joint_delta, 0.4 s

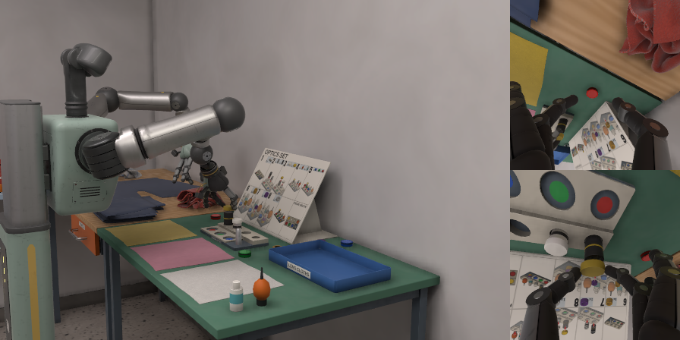R joints 110 19 -107 113 -64 -18 73, 564 5 98, 50 18 -84, -34 94 0, 34, tips 0 -30 145, 23 84 142, 0 22 147, -23 85 142. L joints 121 50 -116 97 -73 23 -17, 573 278 146, 10 -20 -97, 91 42 1, 51, tips 0 35 145, 23 -102 129, 0 -34 147, -23 -102 129. Torso joints 623. Base. Camera -375 -1784 566, 50 85 -17, 86 -51 0

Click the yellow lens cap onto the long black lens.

R503492491497509500504485t500505499i500500500m500492498r500500500 L500500500500500501500501t500501500i500500500m500500500 B500500500
